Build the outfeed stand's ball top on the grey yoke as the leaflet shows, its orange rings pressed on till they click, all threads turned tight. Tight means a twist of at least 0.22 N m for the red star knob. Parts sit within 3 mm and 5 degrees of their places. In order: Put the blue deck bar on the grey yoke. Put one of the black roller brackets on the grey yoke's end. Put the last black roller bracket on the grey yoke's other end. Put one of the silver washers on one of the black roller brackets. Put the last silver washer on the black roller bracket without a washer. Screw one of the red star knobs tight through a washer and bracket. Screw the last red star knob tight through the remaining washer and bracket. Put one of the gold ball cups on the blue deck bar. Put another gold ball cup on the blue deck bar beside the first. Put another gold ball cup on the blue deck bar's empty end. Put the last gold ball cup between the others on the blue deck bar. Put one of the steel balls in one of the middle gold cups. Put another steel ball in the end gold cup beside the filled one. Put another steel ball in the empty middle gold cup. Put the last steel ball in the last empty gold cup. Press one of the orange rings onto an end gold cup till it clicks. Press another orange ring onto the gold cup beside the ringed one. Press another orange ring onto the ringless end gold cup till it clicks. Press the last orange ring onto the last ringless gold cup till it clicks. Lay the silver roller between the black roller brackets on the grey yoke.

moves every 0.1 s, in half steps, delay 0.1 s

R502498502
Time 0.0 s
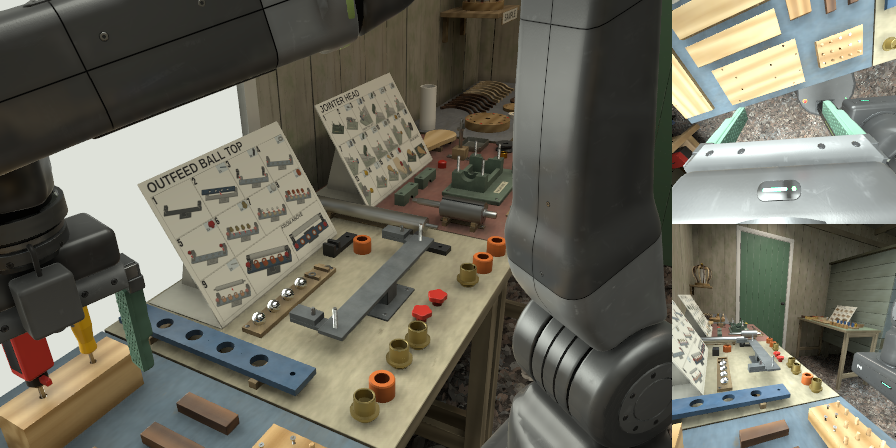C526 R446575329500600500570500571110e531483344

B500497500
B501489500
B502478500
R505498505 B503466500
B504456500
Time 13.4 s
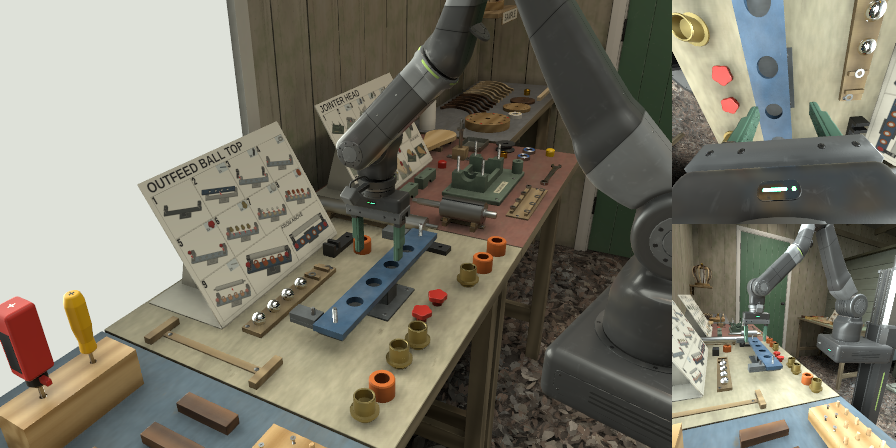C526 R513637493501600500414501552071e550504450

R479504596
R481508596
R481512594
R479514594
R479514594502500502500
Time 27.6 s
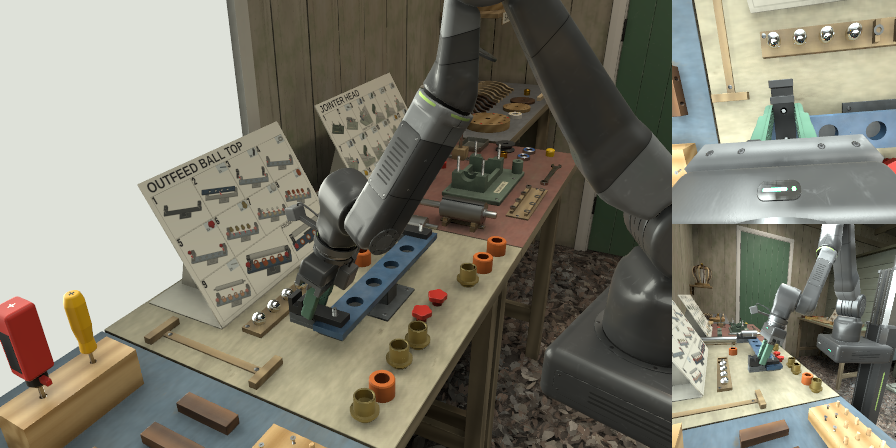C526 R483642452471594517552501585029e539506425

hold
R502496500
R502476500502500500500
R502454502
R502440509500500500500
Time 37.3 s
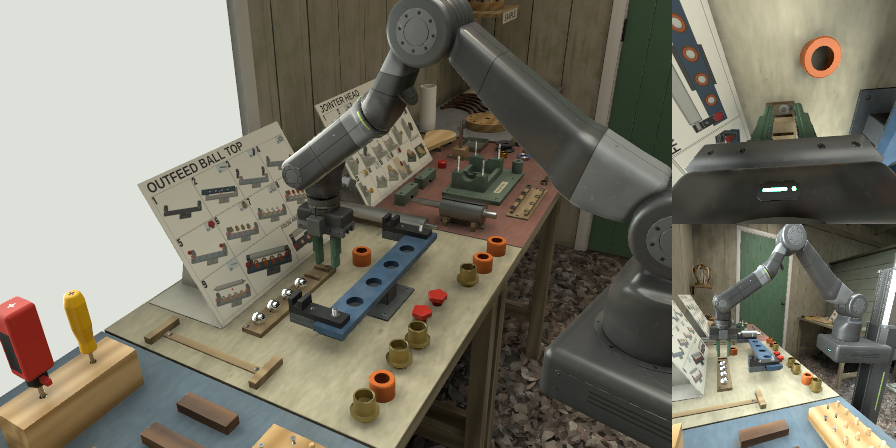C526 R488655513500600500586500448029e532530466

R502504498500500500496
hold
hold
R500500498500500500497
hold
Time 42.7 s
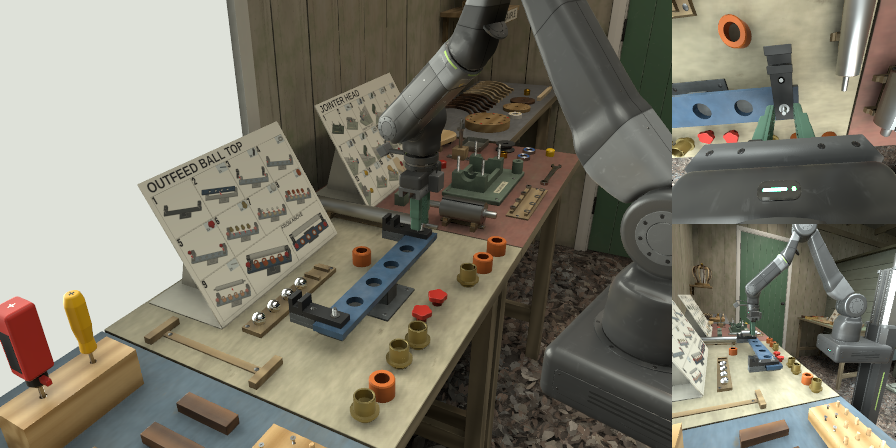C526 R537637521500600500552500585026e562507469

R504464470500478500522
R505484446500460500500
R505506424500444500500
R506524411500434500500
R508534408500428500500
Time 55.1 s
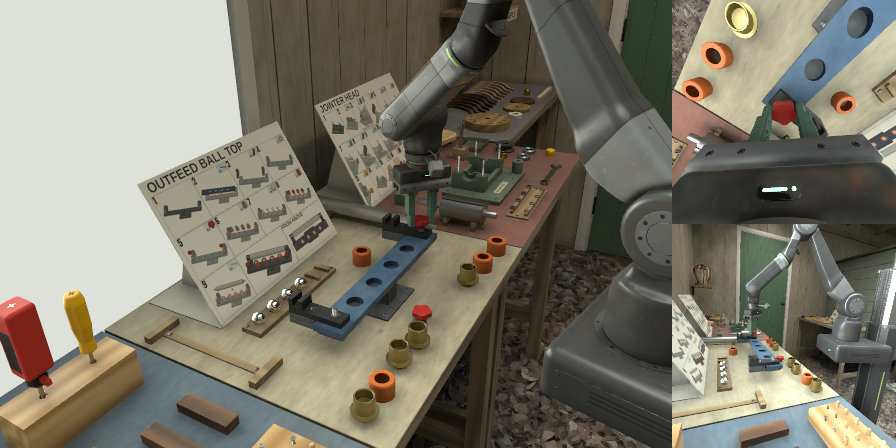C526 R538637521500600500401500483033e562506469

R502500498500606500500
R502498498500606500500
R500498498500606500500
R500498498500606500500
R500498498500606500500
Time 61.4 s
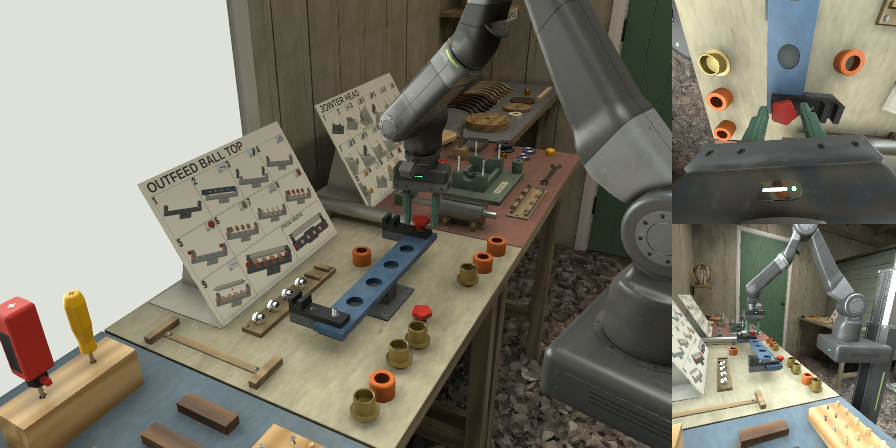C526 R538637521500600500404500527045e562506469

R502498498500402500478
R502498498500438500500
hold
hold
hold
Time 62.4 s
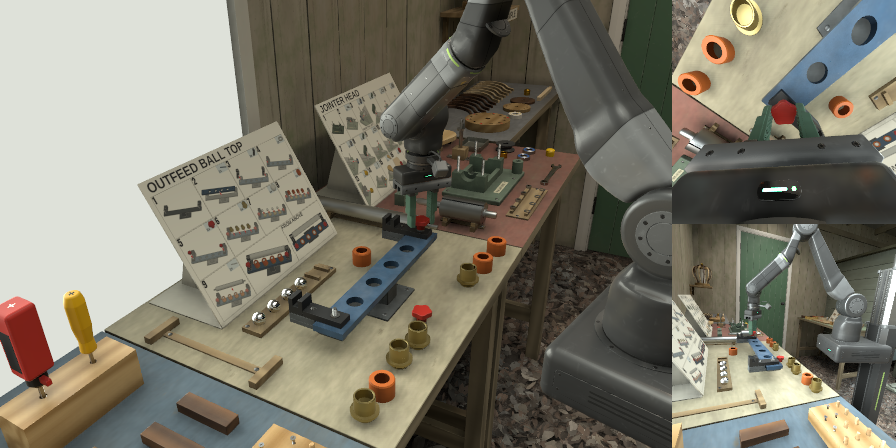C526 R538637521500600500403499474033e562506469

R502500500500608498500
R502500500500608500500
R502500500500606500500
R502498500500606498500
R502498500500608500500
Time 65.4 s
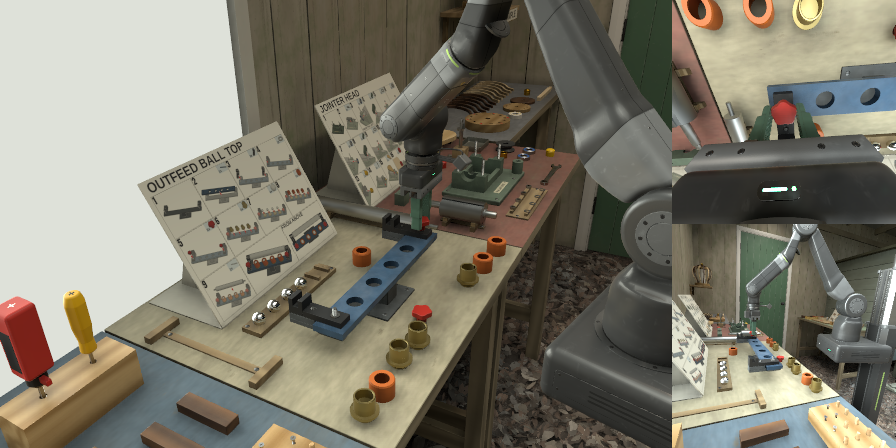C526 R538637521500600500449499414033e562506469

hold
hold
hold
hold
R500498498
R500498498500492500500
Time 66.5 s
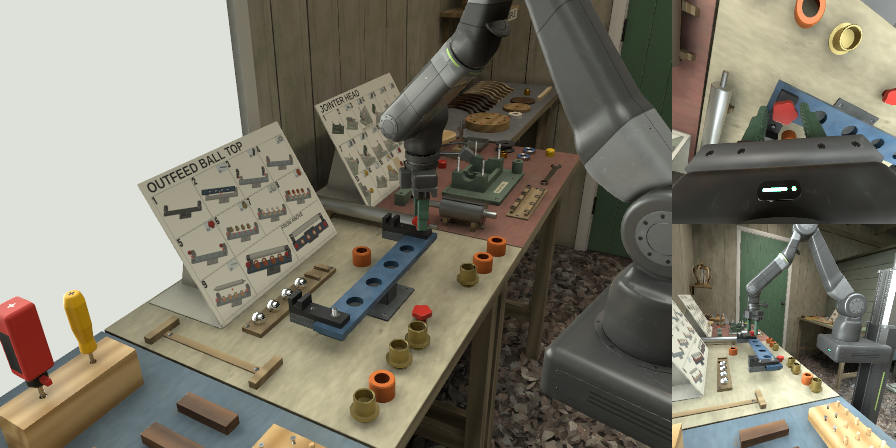C526 R538637521500600500510500400045e562506469

R502500498500394500500
R500498498500394500500
R500498498500394500500
R500498498500394500500
R502498498500394500500
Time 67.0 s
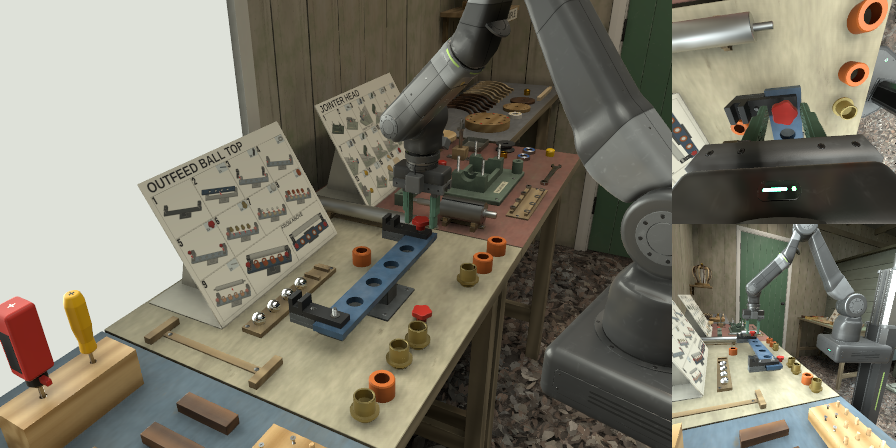C526 R538637521500600500589500455045e562506469

R500498498500394500500
R500500498500394500500
R500500498500394500500
R502498498500394500500
R502498498500394500500
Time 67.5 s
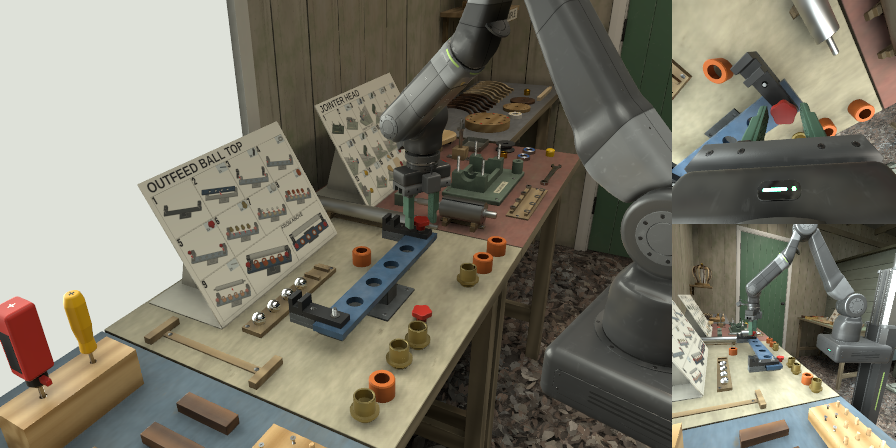C526 R538637521500600500586500552045e562506469

R500500500500394500500
R500502500500394500500
R500500498500394500500
R502498498500394500500
R500498498500392500500
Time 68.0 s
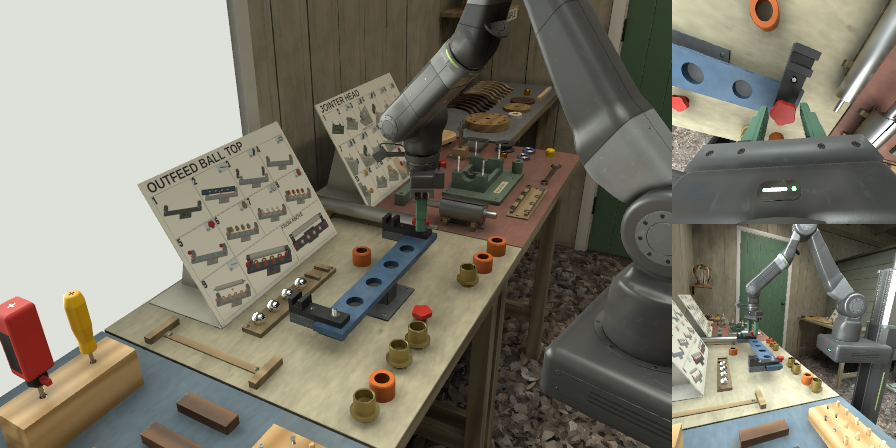C526 R538638521500600499502501600045e562506469

R500498498502394502500
R500498498502394502500
R502498498500394500500
R502500498500394500500
R500500498500394500500
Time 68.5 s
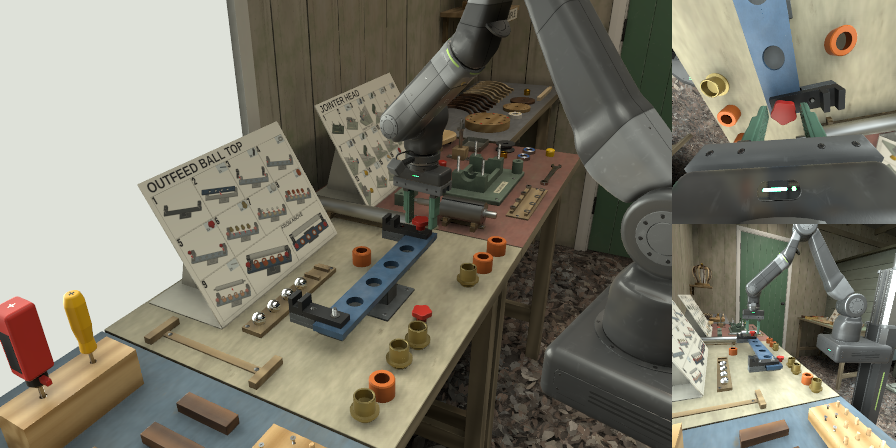C526 R538638521500600499416500555045e562506469

R500498498502394500500
R500498500502394500500
R502498498500400500478
R502498498500438500500
hold
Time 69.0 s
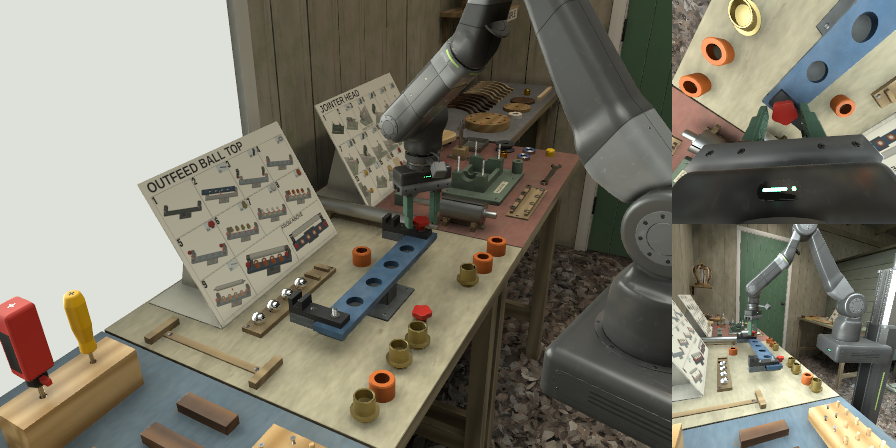C526 R538638521500600500407500464045e562506469

R500500498500498500500
hold
hold
R502500498500508500500
R502500498500544500500
R502500498500584500500
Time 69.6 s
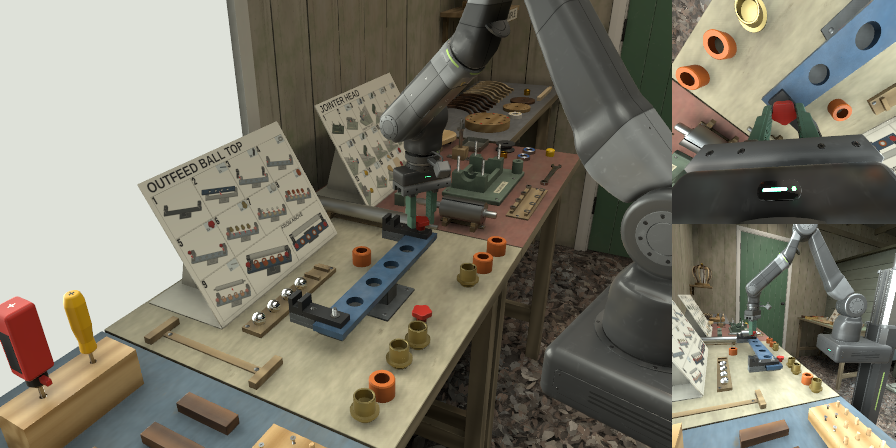C526 R538637521500600500407500463033e562506469

R502500498500604500500
R502500498500606500500
R502498498500606500500
R502498498500606500500
R500498498500606500500
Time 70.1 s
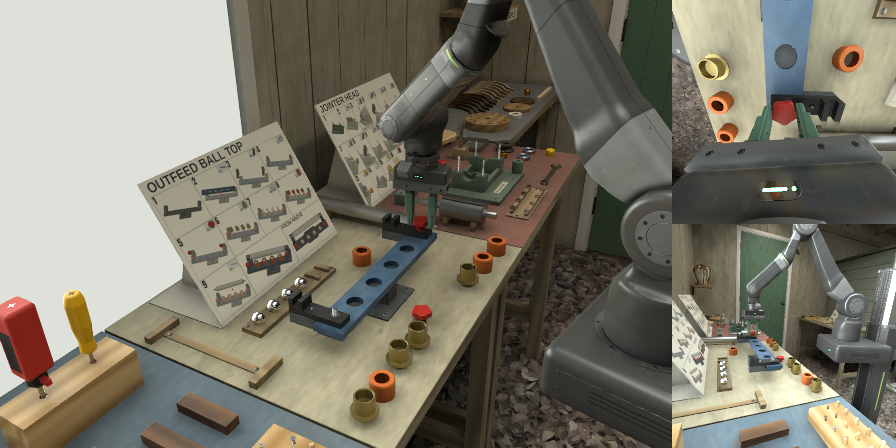C526 R538638521500600500414500551033e562506469

R500498498500606500500
R500498500500606500500
R500498500500608500500
R500498500500608500500
R500498500500606500500
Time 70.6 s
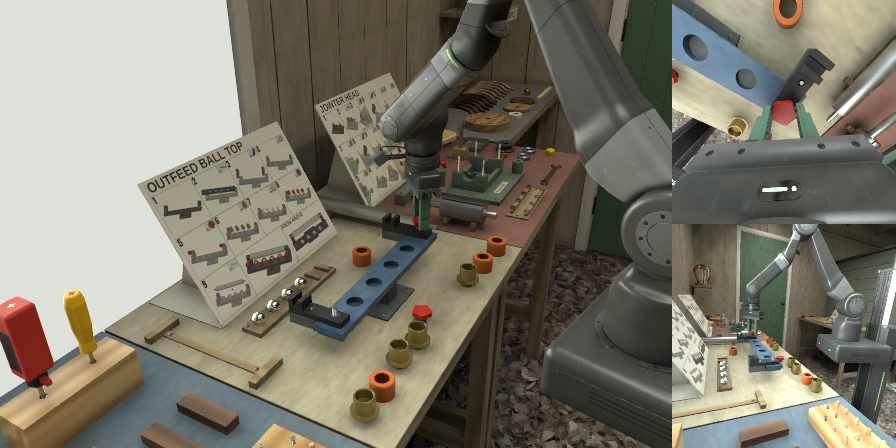C526 R538638521500600500497500600033e562506469

R500498500500606502500
R500498500500606502500
R500498500500606502500
R500498500500606500500
R502498500500606500500
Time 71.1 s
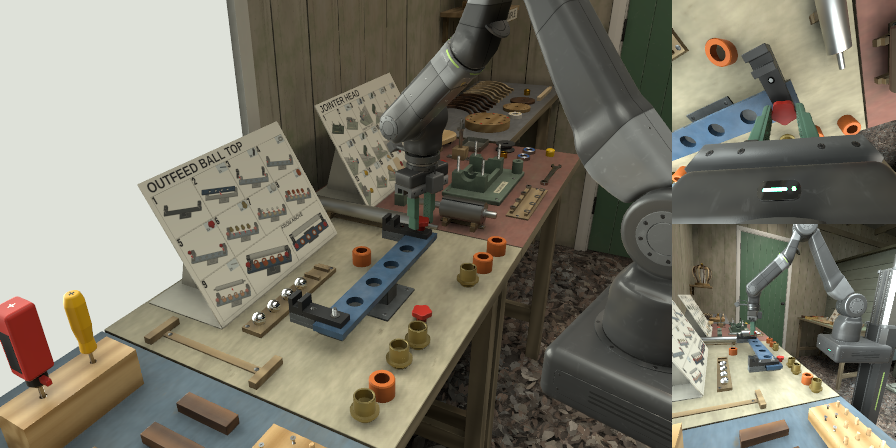C526 R538638521500600500583500556033e562506469

R502498500500606502500
R502498500500608502500
R502498500500608500500
R502498500500606500500
R502498500500606500500
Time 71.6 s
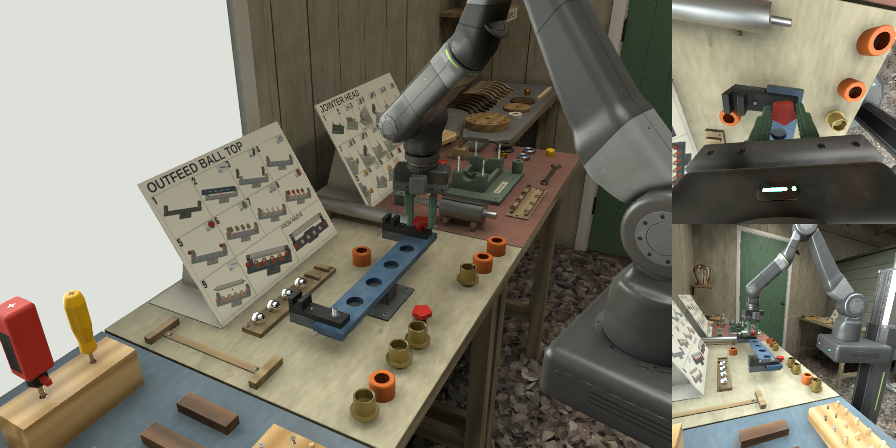C526 R538638521500600500591500459033e562506469

R502498500500606500500
R502498500500606500500
R502498500500606500500
R502498500500606500500
R502498500500606500500
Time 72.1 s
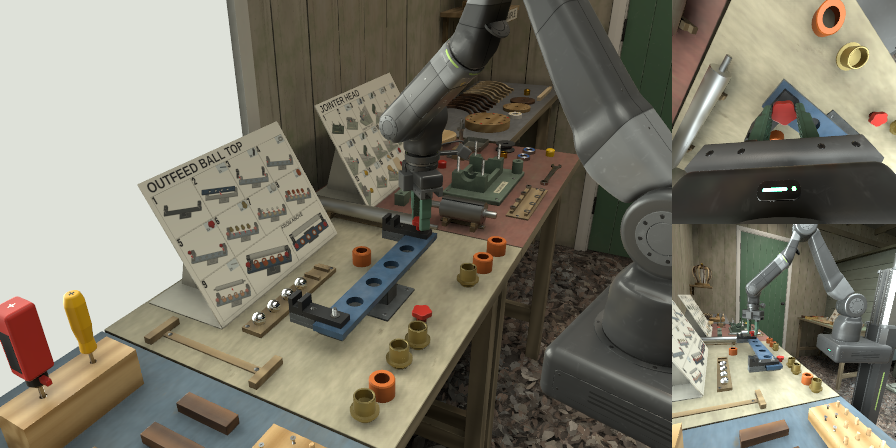C526 R537638521500600500514500401033e562506469

R502498500500600500500
R502498500500562500500
R502496500500522500500
hold
hold
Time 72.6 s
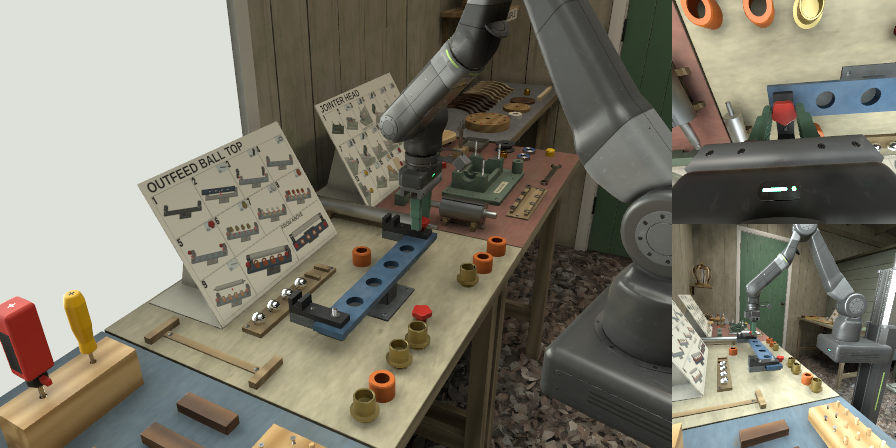C526 R537638521500600500449500414033e562506469

R502496498500498500512
hold
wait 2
R502498500500500500500
hold
R500500498500492500500
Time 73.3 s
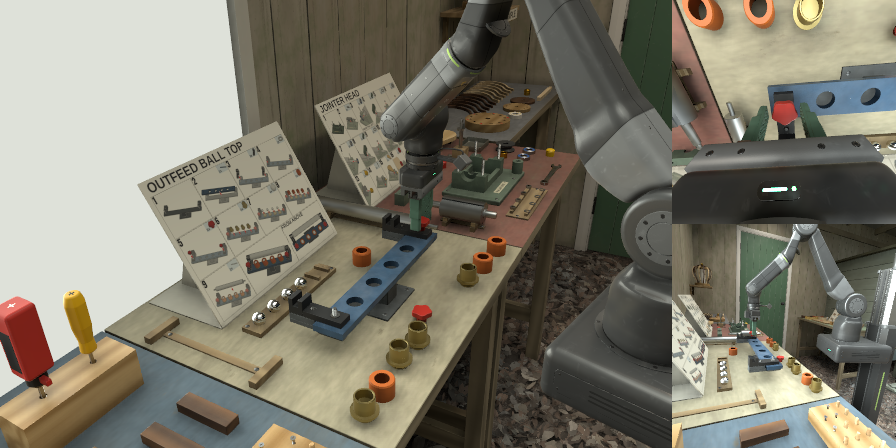C526 R538637521500600500449500414045e562506469

R500498498500458500500
R500498498500422500500
R500498498500404500500
R500500498500400500500
R502500498500400500500
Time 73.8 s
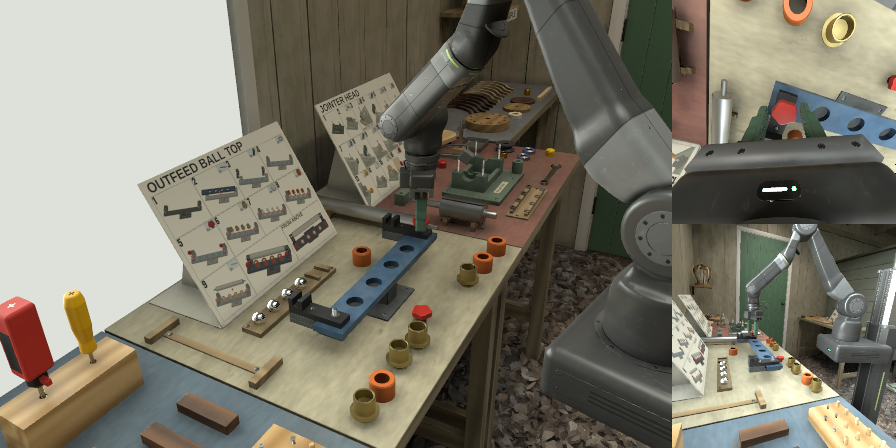C526 R538638521500600500496500400045e562506469

R502498498500402502500
R500498498500402502500
R500498498502400500500
R500498498502400500500
R500498498500402500500
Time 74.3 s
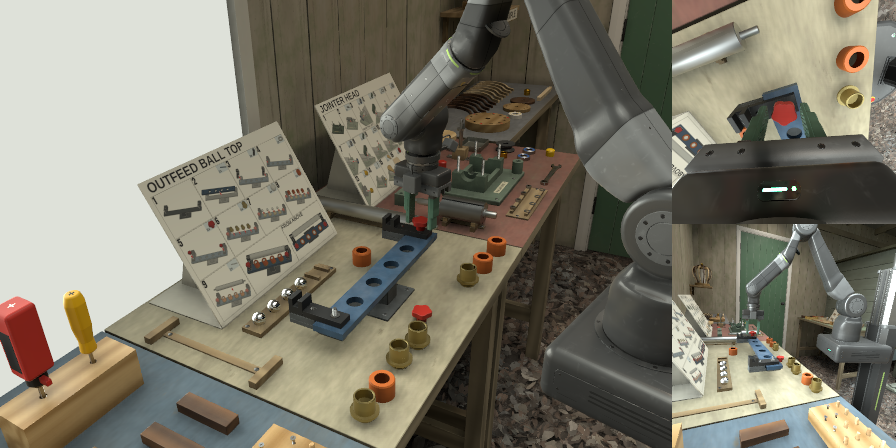C526 R538638521500600500579500438045e562506469

R502500500500402500500
R502502500500402500500
R502500498500400500500
R500498498500400500500
R500498498500402500500
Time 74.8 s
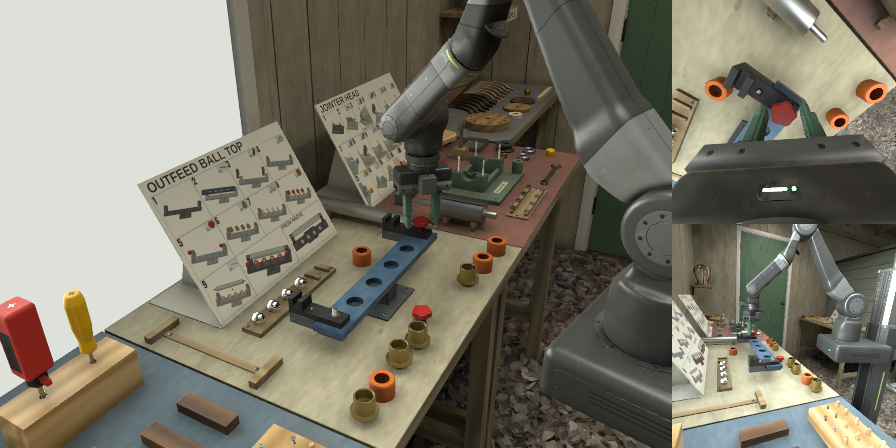C526 R538638521500600500596500527045e562506469

R500500498500402500500
R500500498500400500500
R500498498502400500500
R500498498502402500500
R502498498500408500478
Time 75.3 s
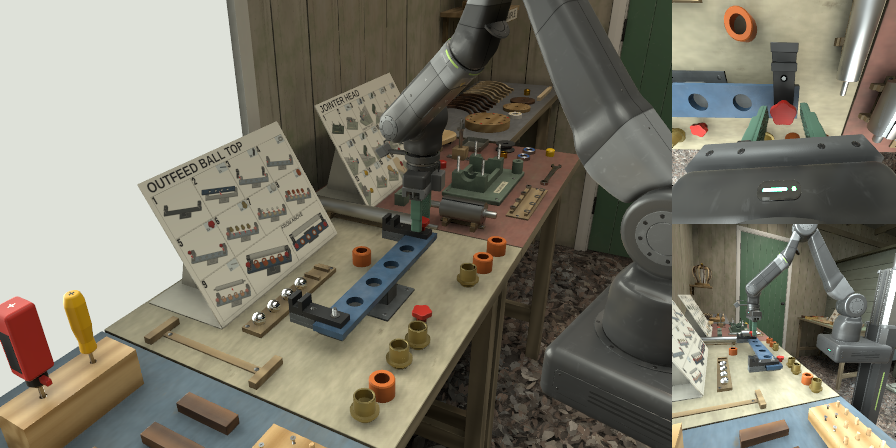C526 R538638521500600500534500594045e562506469

R502498498500442500500
hold
R500500498500498500500
R500500500500508500500
R500500500500542500500
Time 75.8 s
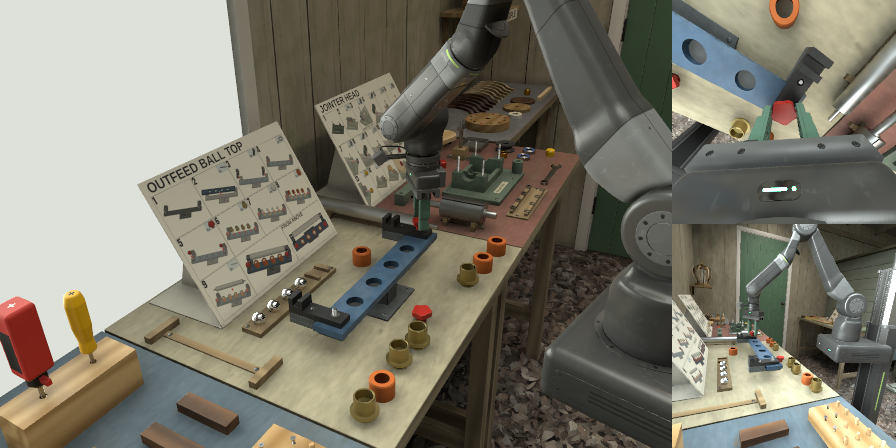C526 R538638521500600500491500600033e562506469

R500498500500578500500
R500498500500596500500
R500498500500600500500
R500498500500600500500
R500498500500600500500
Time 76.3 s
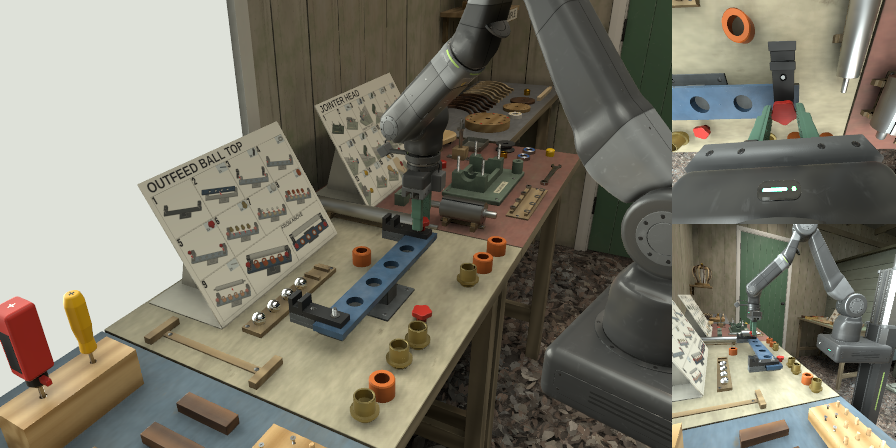C526 R538638521500600500555500584033e562506469

R500498500500600500500
R502498500500600500500
R502498502500600500500
R502498502500600500500
R502498500500600500500
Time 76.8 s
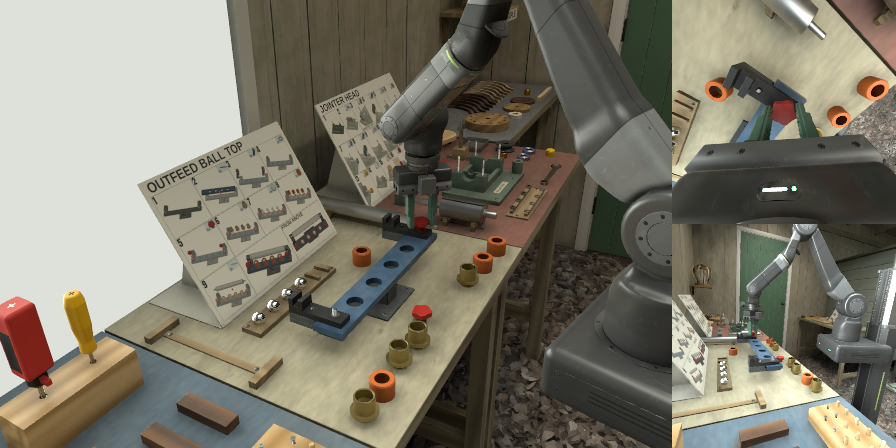C526 R538638521500600500600500506033e562506469

R502498500500600500500
R502498500500600500500
R502498500500600500500
R502498500500600500500
R502498500500594500500
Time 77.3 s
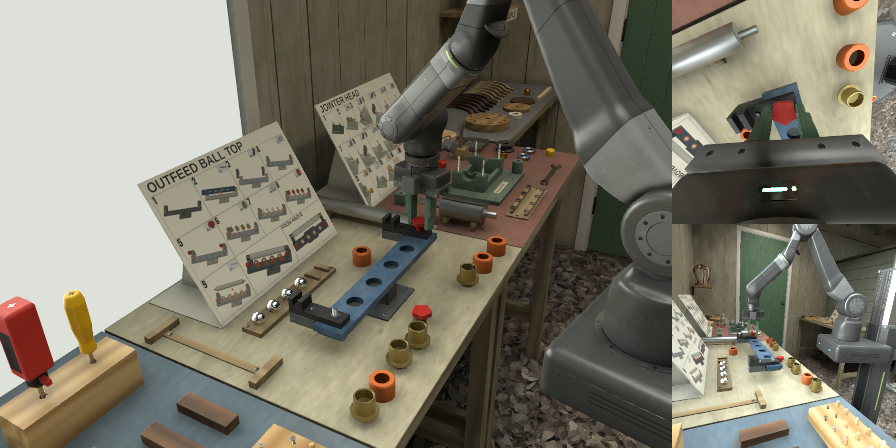C526 R537638521500600500565500424033e562506469

R502498500500560500500
hold
hold
hold
R504498501500520500500
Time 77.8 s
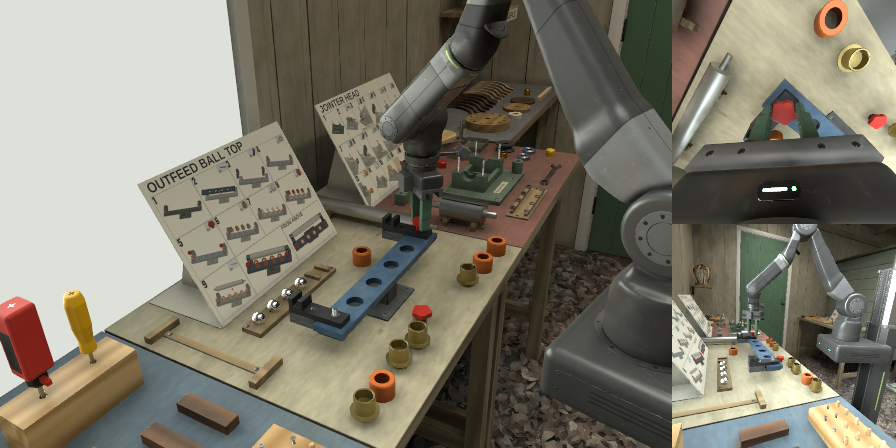C526 R537638521500600500527500404033e562506469

R504498501500534500500
R504498501500526500500
hold
hold
R502498500500504500514
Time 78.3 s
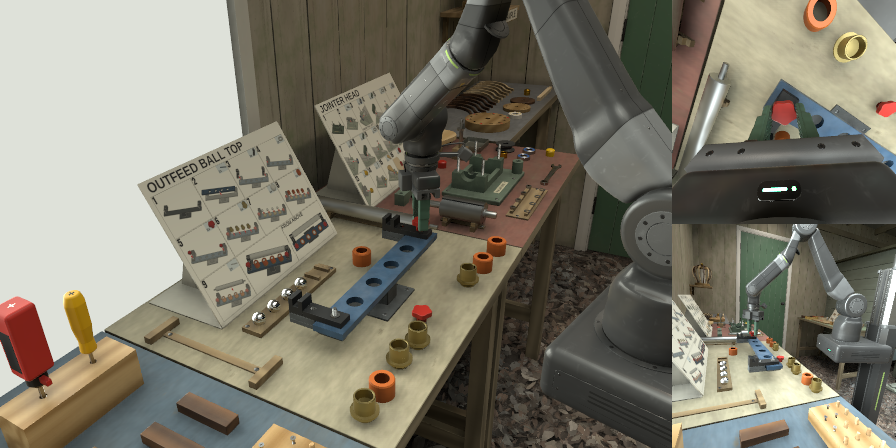C526 R537638521500600500512500401033e562506469

hold
hold
hold
R502494498
R503474496
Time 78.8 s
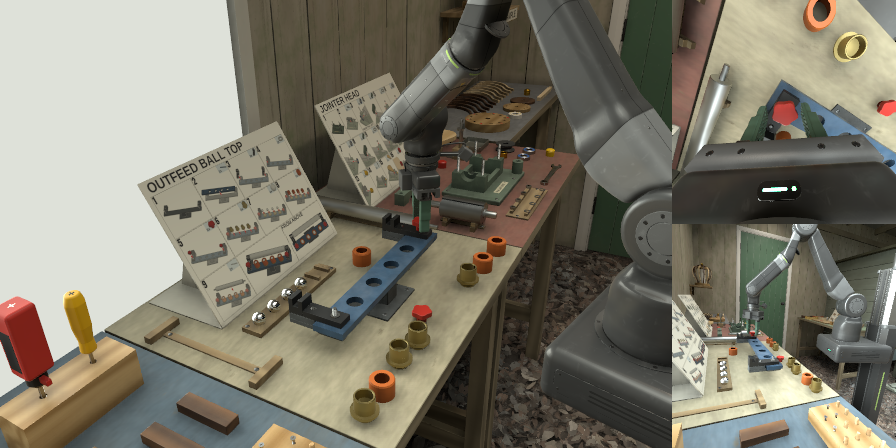C526 R538638521500600500511500401047e562506469

R501456494500498500500
R498454481500482500500
R497466465500464500500
R495484446500444500500
R493500433500430500500
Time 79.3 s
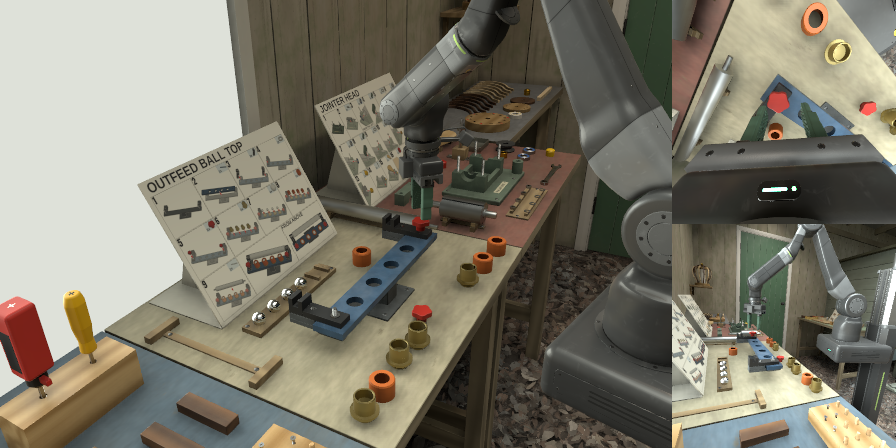C526 R537629517500600500524500403047e566501463

R492512427500424500500
R493518425500422500500
R493524425500422500500
R491526425498422500500
R493526425498422500500
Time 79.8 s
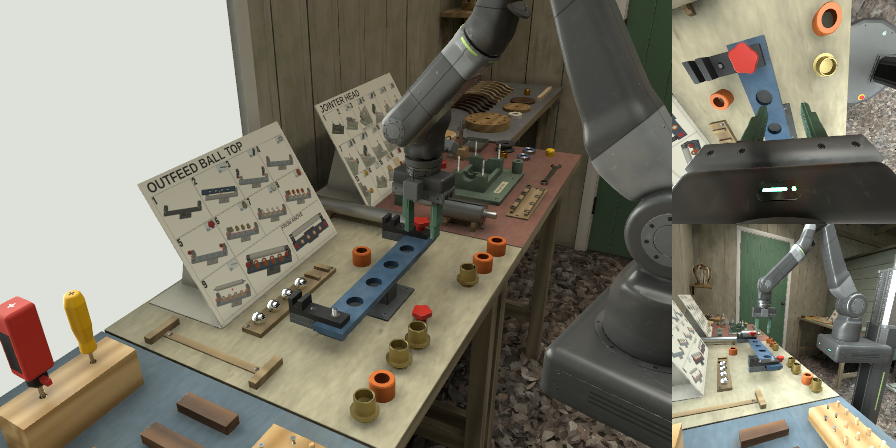C526 R535633498500600501582500442047e563498454

R493526425500422502500
R493530425500422502500
R493532425500422500500
R492538427500422500500
R493542433498428500500
